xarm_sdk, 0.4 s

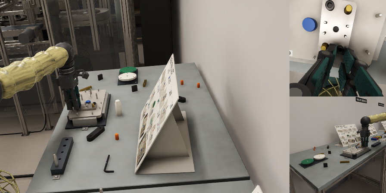R 552 -370 72, 1 0 -100, -59 -81 -1, 17. Base. Camera 227 -1653 672, 42 80 -42, 86 -50 -8
arm.set_servo_cartesian([551.8, -369.9, 71.9, -179.4, -0.5, -36.1])
arm.set_gripper_position(125)
base.move(0.0, 0.0, 0.0)

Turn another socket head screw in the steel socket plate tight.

arm.set_servo_cartesian([549.3, -380.3, 71.5, -179.8, -0.3, 0.1])
